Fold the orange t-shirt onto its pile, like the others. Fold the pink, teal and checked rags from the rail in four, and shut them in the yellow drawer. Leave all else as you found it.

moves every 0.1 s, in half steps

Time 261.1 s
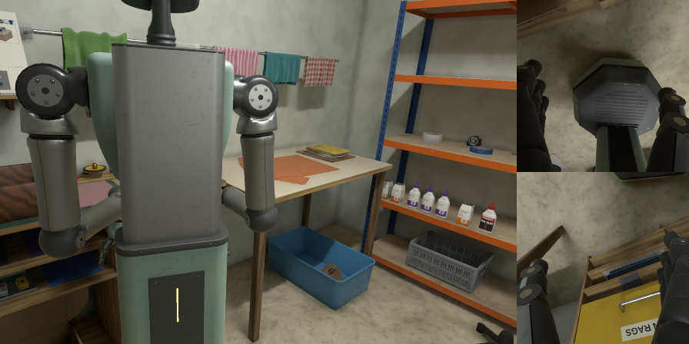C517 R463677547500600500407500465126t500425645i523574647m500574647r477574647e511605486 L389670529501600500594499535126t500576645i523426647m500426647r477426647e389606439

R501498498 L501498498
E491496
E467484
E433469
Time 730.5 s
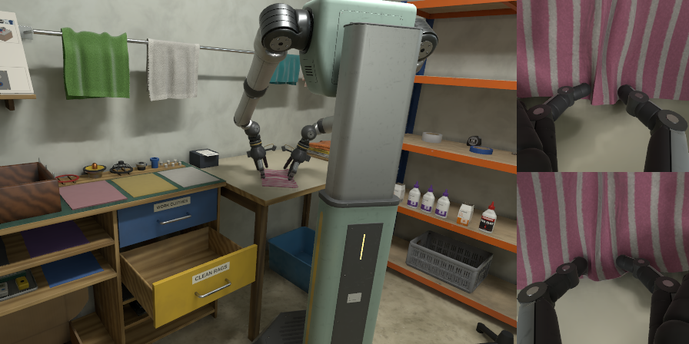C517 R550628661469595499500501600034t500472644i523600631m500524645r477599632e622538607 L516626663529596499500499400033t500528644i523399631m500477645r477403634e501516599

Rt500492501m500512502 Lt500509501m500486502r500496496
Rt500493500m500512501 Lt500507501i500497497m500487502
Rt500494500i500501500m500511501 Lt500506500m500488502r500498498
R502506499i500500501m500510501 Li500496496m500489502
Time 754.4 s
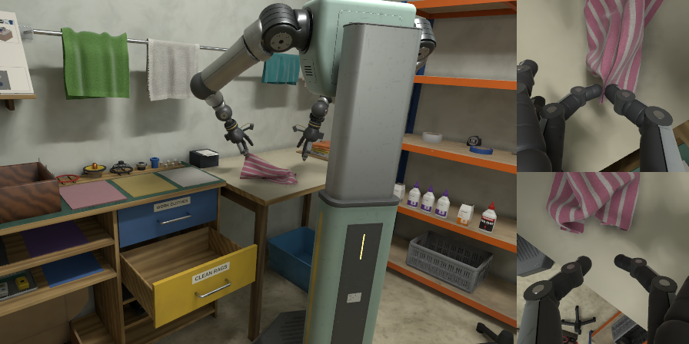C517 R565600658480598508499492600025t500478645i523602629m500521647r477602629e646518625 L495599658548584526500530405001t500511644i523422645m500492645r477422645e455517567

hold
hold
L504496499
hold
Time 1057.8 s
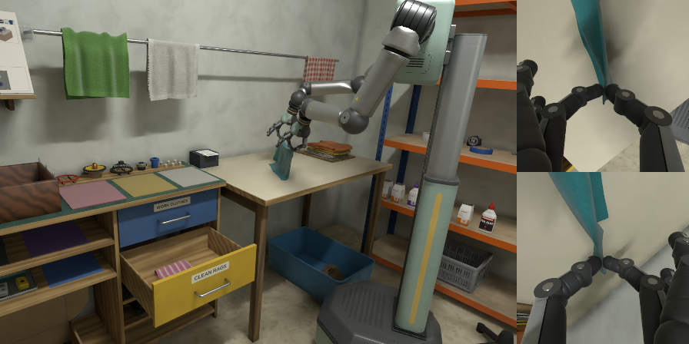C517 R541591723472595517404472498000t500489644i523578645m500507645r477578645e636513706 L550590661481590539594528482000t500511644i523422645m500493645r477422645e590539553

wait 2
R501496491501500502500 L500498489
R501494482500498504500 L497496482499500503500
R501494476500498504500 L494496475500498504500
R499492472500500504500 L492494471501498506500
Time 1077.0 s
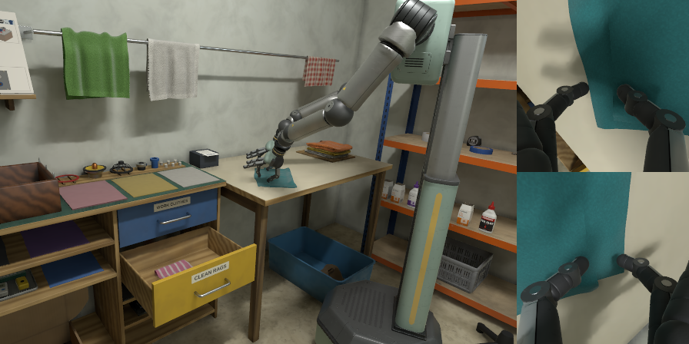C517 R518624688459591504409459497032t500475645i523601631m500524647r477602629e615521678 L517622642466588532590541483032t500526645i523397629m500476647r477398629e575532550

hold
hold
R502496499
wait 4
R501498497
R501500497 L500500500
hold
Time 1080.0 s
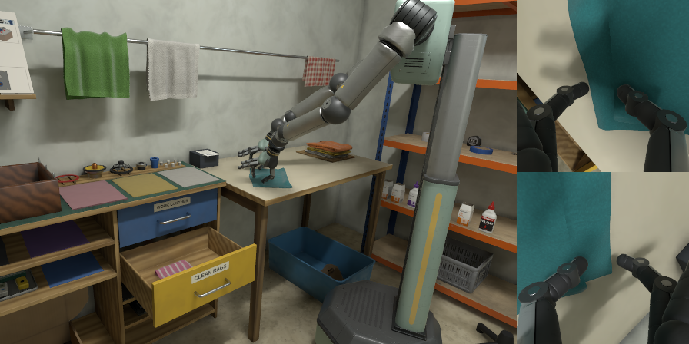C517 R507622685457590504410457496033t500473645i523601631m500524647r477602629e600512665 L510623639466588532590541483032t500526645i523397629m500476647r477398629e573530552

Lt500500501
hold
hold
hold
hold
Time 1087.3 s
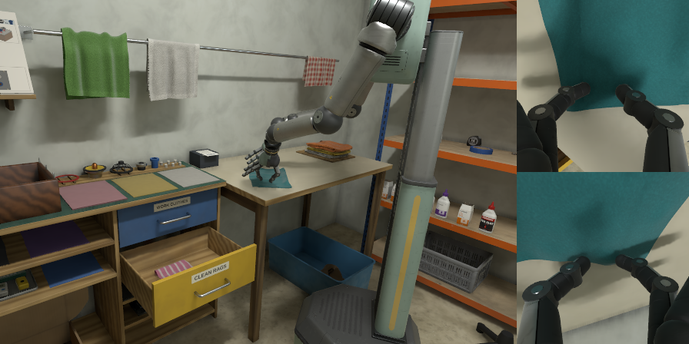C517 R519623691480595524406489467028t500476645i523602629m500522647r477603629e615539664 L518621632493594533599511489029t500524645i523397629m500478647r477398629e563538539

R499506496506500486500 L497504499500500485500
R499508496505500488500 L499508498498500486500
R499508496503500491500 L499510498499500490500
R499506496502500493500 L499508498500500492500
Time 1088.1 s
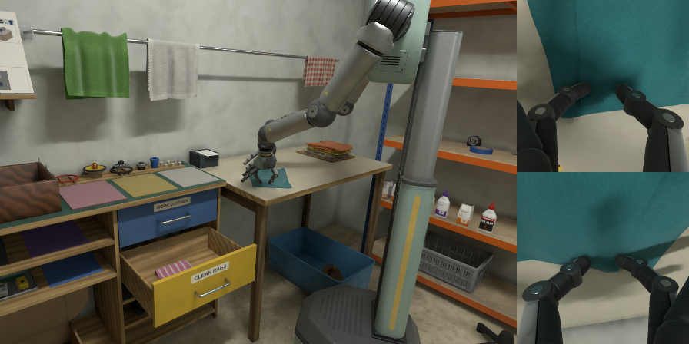C517 R518626691491595529406501467028t500476645i523602629m500522647r477603629e606536664 L517624632505595532599499489029t500524645i523397629m500478647r477398629e559533547

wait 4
L501498496
hold
hold
hold
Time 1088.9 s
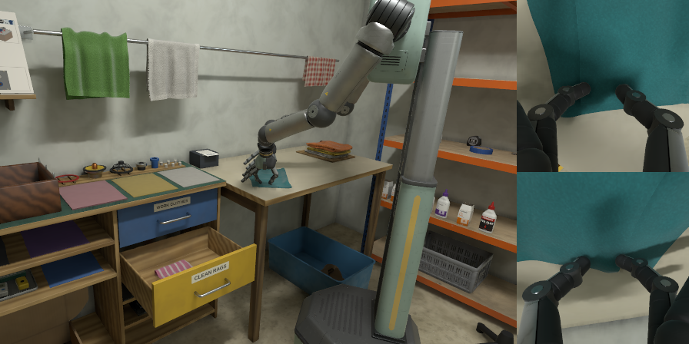C517 R518626691491595528406501467028t500476645i523602629m500522647r477603629e606536664 L517624632505595532599499489029t500524645i523397629m500478647r477398629e559534547

R501500497 L501500497
L502502499
R502502499 L502502499
R502502499 L502502499
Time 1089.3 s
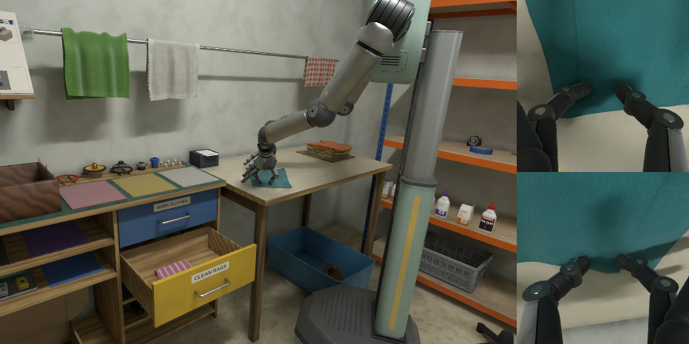C517 R518627692491595528406501467028t500476645i523602629m500522647r477603629e606536664 L517625632505595532599499489029t500524645i523397629m500478647r477398629e559533547

R502502499 L502504499
R500502500
R500502500 Lm500499500
R500504500
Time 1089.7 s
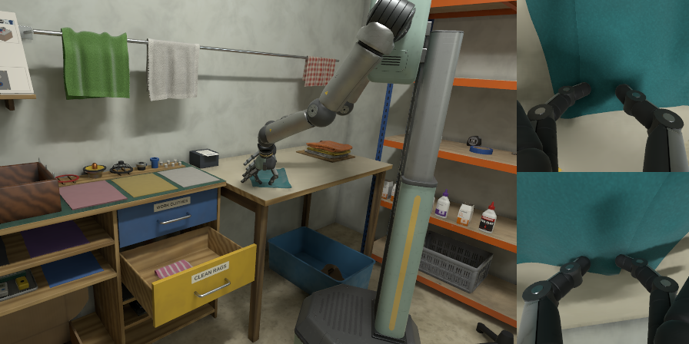C517 R518627692491595529406501467028t500476645i523602629m500522646r477603629e605536664 L517625632504595532599499489028t500524645i523397629m500478646r477398629e559533547

L502504499t500500499
R501502497
hold
Rt500500499 Lm500499501
Lt500497500m500503500
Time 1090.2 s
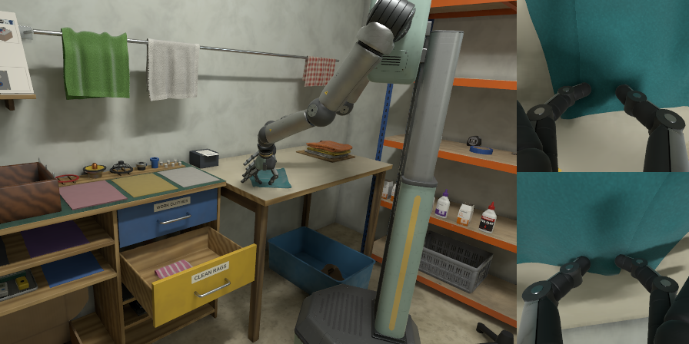C517 R518627692491595529406501467028t500476645i523602629m500522646r477603629e605536664 L517625632504595532599499489028t500524644i523397629m500479646r477398629e559533548

Lt500492498i500503503m500510497r500505504
Rm500501501 Lt500488496i500507506m500517494r500506505
Lt500488496i500507506m500516494r500506505
Lt500493498i500507505m500507498r500506505
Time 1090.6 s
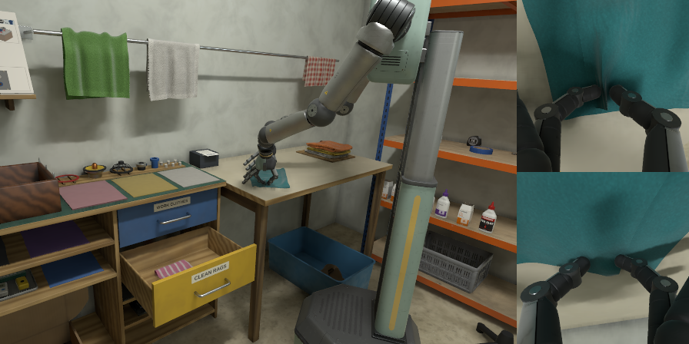C517 R518627692491595529406501467028t500476644i523602629m500521646r477603629e605536664 L517626632505595532599499489009t500517642i523401633m500490642r477402633e559533548

Rt500500501m500502501 Lt500498501i500506505m500499502r500506505
Lt500501502i500507505m500495504r500507505
Lt500502502i500506504m500495503r500506504
R502502499 Lt500502502i500502501m500496502r500501501
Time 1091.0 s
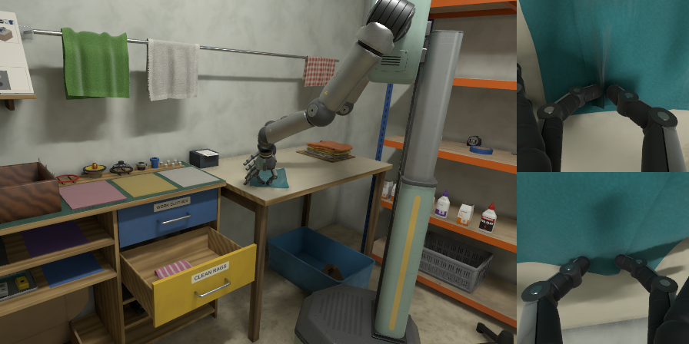C517 R518627692491595529406501467028t500476645i523602629m500521646r477603629e605536664 L517626632505595532599499489005t500513642i523409639m500491643r477409639e559533548

Li500498499m500497502
Rm500503501 Lm500497502r500497498
R502502499499500498500 Li500497497r500494495
L502504499i500494495r500494495
R502502499501500497500 Lr500493494
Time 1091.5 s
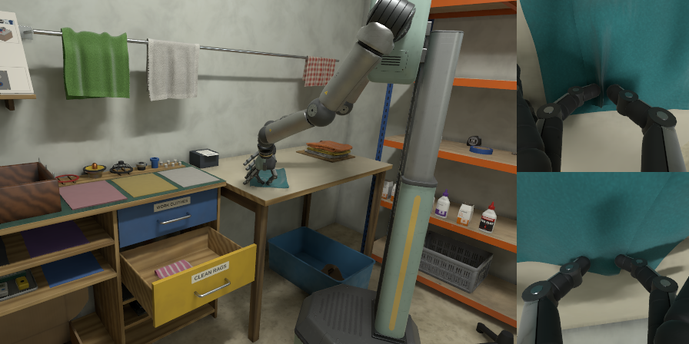C517 R518627692492596528406502467028t500476645i523602629m500522647r477603629e605536664 L517626633505595532599499489007t500514643i523407637m500490645r477407637e559533548

R501504497501500497500
Lm500497501r500493495
Li500498499
hold
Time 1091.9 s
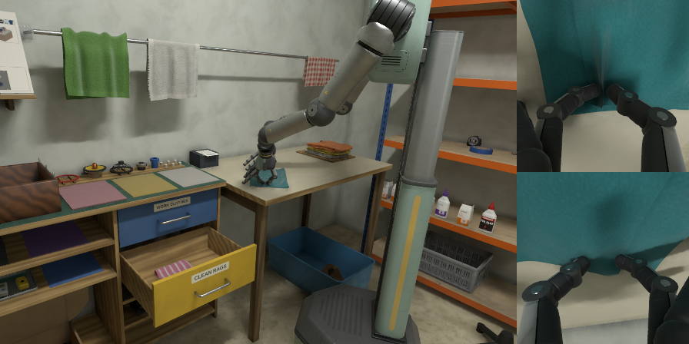C517 R518627692492595529406502467028t500476645i523602629m500521646r477603629e604536664 L517626633505595532599499489007t500514643i523402633m500489645r477402633e559533548

Rm500504501 Lt500502501i500499499
Li500499499
hold
Rt500501500
Rt500503499m500497500
R502502499501500497500t500509497i500496504m500488496r500496504 Li500498499m500496502r500499499
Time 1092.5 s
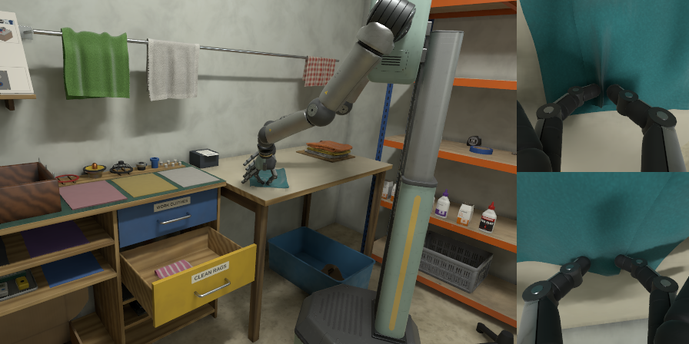C517 R518627692493595529406503467026t500477645i523602629m500521646r477603629e604536664 L517626633505595532599499489007t500514643i523400631m500489645r477400631e559533548

Rt500514495i500494505m500480493r500494505 Lt500503502i500497498r500498498
Rt500515495i500494505m500480492r500494505 Lr500497498
R501502497i500494505r500494505 L503502497t500503502m500495502
Rt500505499i500494505m500497500r500494505 Lt500504502m500494502
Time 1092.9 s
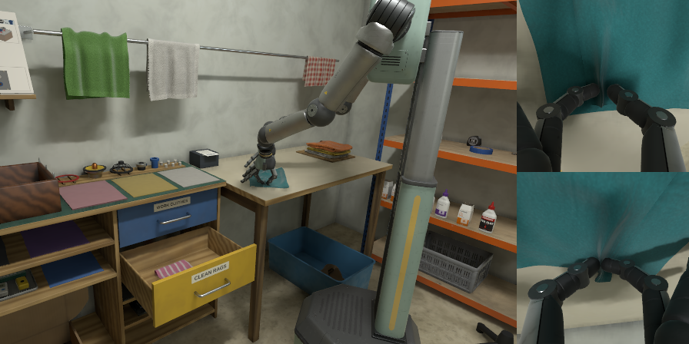C517 R518628692494595529406504467000t500488641i523596635m500506641r477596635e603535664 L517625633505595532599499489009t500514644i523398630m500488645r477398630e559533548

R501500497t500502501i500493505m500500502r500493505 Lm500494502
R502502499t500500501m500503502r500494504 Lt500505502m500494502
Rt500500501i500497502m500503502r500497502 L503506497r500498498
R502504499t500499501i500498502m500504502r500498501 Lt500505502m500494502
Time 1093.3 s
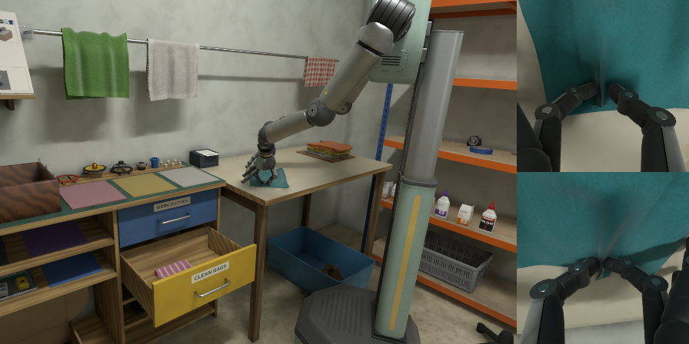C517 R518627692493595529406503467002t500488642i523592638m500508643r477590639e603535664 L517625633504595532599499489011t500515644i523398629m500486646r477399631e559533548

Ri500499500r500501499
Rt500496502i500504497m500506502r500506495 L503504497t500506502
Rt500494502i500509493m500508503r500511492
Rt500494502i500508494m500508503r500512491 L503506497m500495502
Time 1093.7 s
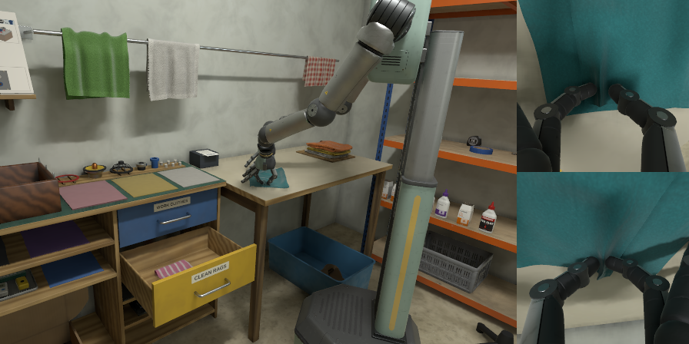C517 R518627692493595529406503467006t500487643i523597634m500511644r477597634e603535664 L517625633504595532599499489014t500516645i523398629m500485646r477399631e559533548

Rt500493502m500509503
R504504499t500494502i500504496m500508503
Rt500494503i500504497m500509504 Lt500505501m500495502
Rt500494502 Lt500504501r500498498
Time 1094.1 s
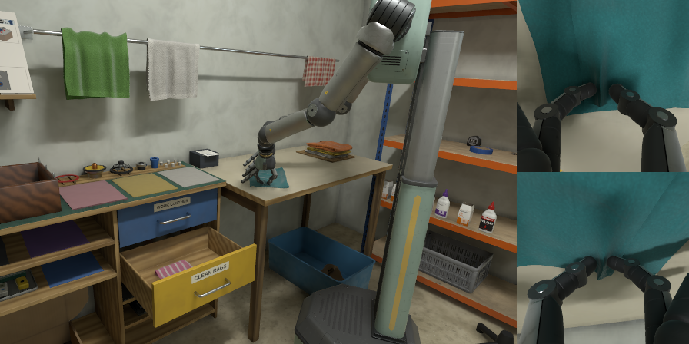C517 R518627692493595529406503467011t500484644i523601630m500512645r477602630e603535664 L517625633504595532599499489014t500516645i523398629m500485646r477399631e559533548

Rt500498501m500503502 L503504497t500499500m500500501
Rt500505499i500499501m500493498r500499501 L503504497501500502500t500493498i500503502m500510497r500501500
R506504500498500501500t500511496i500496503m500485494r500496504 L503506497t500487495i500506505m500518492r500503503
Rt500514494i500493506m500481491r500492506 Lt500485494i500506505m500521490r500506505
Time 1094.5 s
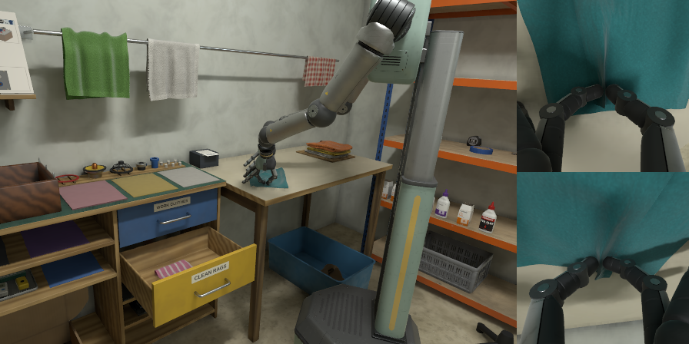C517 R518627692493596529406503467000t500487643i523599632m500505643r477600632e604536664 L517626633504594533599500489000t500512643i523401632m500494643r477403634e559533547

R502504499499500503500t500512495m500485493r500493506 L501504497499500503500t500487495i500506505r500506504
R501502497499500504500t500511496i500494505r500494505 Li500506505r500506505
Ri500494505r500493505 L501502497501500504500i500507505r500505504
R501502497499500503500r500495504 L501504497501500504500i500507504r500507504
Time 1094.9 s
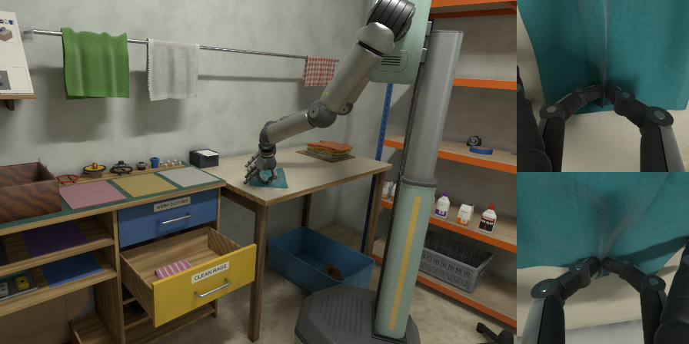C517 R518627692491596528406501467000t500488643i523592638m500505643r477591638e605536664 L517625633502594533599502488000t500511643i523409639m500493643r477409638e560534547

R501504497499500504500i500496502m500486494 L501504497499500504500i500505503m500515493r500504502
R502504499499500504500i500497502r500497502 L501504497499500504500i500506503r500501500
R502504499497500505500i500496502 L501506497501500504500i500507504
Ri500495503 L501506497501500504500
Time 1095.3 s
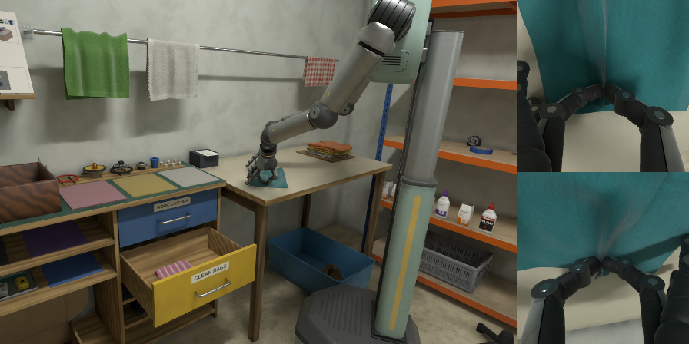C517 R518627692488596527405498467000t500488643i523587641m500505643r477588641e606536664 L518625633500594533599504488000t500511643i523417643m500493644r477416643e561534546

Ri500496502 Li500505503
R501504497t500511495i500496502 L501504496
Rr500499501
Ri500497501
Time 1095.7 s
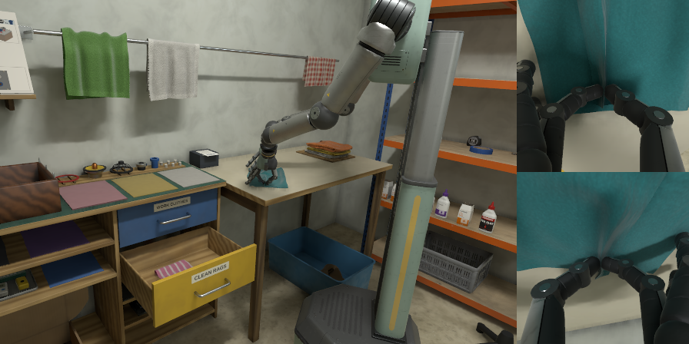C517 R518627692488596527405498467000t500488643i523583643m500505643r477588641e607536664 L518625633499594533599505488000t500511643i523420645m500493644r477416643e561535545

Ri500497501
Ri500496502r500501499 Li500500499
Ri500496502
R504502499499500503500i500496502 Li500501500
R506498498499500504500r500498501 L503500497499500504500i500501501
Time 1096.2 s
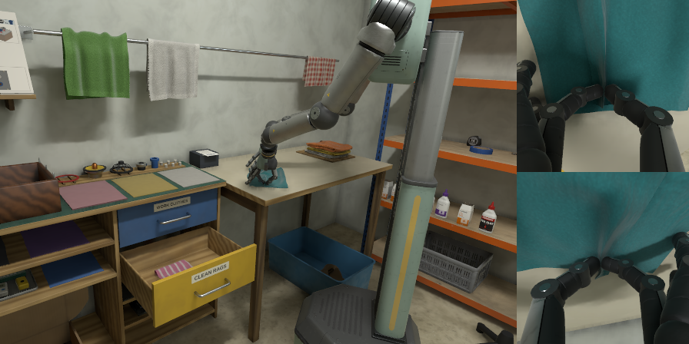C517 R518627692487596527406497467000t500488643i523580644m500505643r477588641e607537664 L518625633499594533599505488000t500511643i523421644m500493644r477416643e561535545

R510494497498500507500r500496502 L506496494500500506500
R512488498497500509500 L508492493500500506500
R512484498499500511500r500496502 L509488495500498506500t500491496i500501500m500513494r500495497
R510484497499500509500r500496502 L510484499502500508500t500495498m500506498
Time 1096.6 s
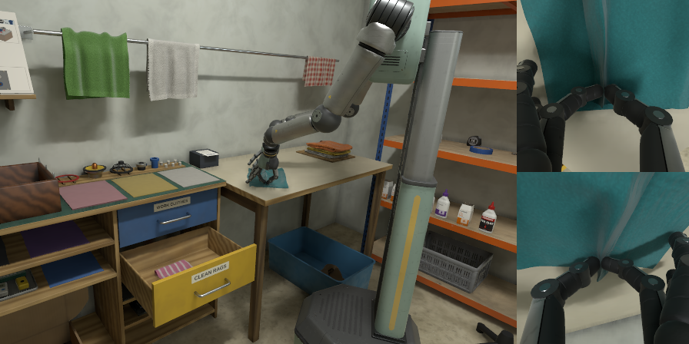C517 R519626692483595525406491467000t500488643i523578645m500505643r477584642e614538665 L518624632495594533599509489000t500510643i523422645m500493644r477416643e563537541

R508484498498500507500 L510486497502500506500t500496499m500504499
R508484500r500497501 L508486498500500506500
R506484500499500504500 L508486498
R508488500499500504500r500498501 L508488500501500504500m500505498
